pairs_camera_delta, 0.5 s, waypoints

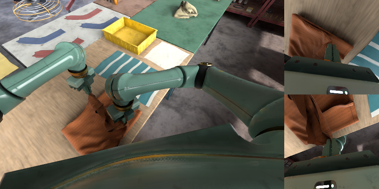R -75 108 468, -9 62 78, 78 -45 44, 4. L -270 -15 543, -11 60 79, 36 -72 60, 2. Base. Camera 1391, 0 -49 -87

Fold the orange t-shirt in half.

R: position x=+11 y=+1 z=+1 rotation rx=-4.3 ry=+3.2 rz=+9.3 grip=+3 | L: position x=+0 y=-6 z=+4 rotation rx=-3.0 ry=-7.2 rz=-5.6 grip=-2 | base forward=+0 left=+0 turn_left=+0.0
